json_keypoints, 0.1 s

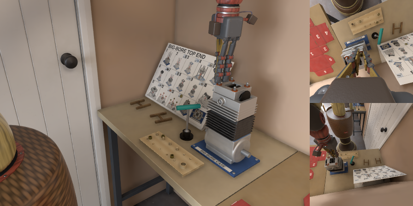R 665 -210 292, 0 0 -100, 57 82 0, 12. Base. Camera -58 -507 562, 71 54 -44, 61 -79 0
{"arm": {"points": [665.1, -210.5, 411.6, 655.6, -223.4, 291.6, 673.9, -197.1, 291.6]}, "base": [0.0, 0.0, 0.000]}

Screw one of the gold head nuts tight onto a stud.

{"arm": {"points": [665.0, -211.1, 407.7, 657.0, -222.0, 287.7, 672.5, -199.8, 287.7]}}
